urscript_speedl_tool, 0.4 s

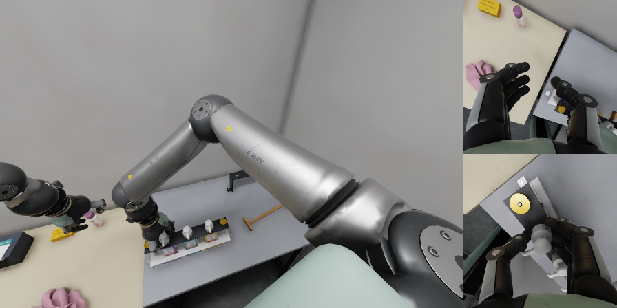R -253 665 274, 2 100 1, 15 -2 99, 29, tips 0 -22 145, 23 15 145, 0 25 147, -23 16 145. L -473 541 298, -17 93 33, 79 -7 61, 35, tips 0 28 144, 23 -25 147, 0 -25 146, -23 -25 146. Base. Camera 1659, 0 66 75, 100 0 0

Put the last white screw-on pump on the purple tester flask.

speedl(in_tool([0.003, 0.003, 0.000, 0.02, 0.01, 0.96]), a=5) # right
rq_move(226) # right
set_thumb([0.000, -0.004, 0.002]) # right
set_index([0.000, 0.000, 0.000]) # right
set_middle([0.000, -0.001, -0.001]) # right
set_ring([0.000, 0.000, 0.000]) # right
speedl(in_tool([0.000, 0.000, 0.000, 0.00, 0.00, 0.00]), a=5) # left
rq_move(184) # left
set_thumb([0.000, 0.000, 0.000]) # left
set_index([0.000, 0.000, 0.000]) # left
set_middle([0.000, 0.000, 0.000]) # left
set_ring([0.000, 0.000, 0.000]) # left
set_base([0.000, 0.000, 0.000])
